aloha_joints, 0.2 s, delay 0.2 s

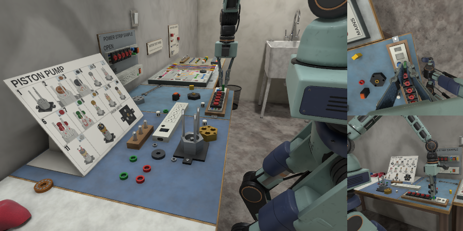R joints 38 46 -18 104 24 34 12, 335 -381 72, 0 0 -100, -99 -12 0, 11. Torso joints 362. Base. Camera 158 589 368, 37 -82 -44, -92 -40 -3
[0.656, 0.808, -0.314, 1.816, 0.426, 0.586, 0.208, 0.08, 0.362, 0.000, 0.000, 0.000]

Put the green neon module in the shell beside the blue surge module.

[0.659, 0.820, -0.308, 1.813, 0.430, 0.577, 0.206, 0.05, 0.362, 0.000, 0.000, 0.000]
